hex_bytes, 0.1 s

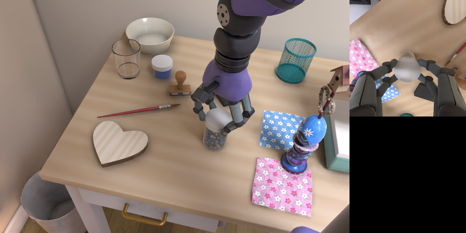R 105 495 432, -1 100 0, -74 -1 67, 41, tips 19 -29 147, 18 28 146, -18 28 146, -18 -29 146. Camera 578, 2 75 66, 100 -2 0

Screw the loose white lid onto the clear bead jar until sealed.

800800800800800800CAE800800800800800800800800800800800800
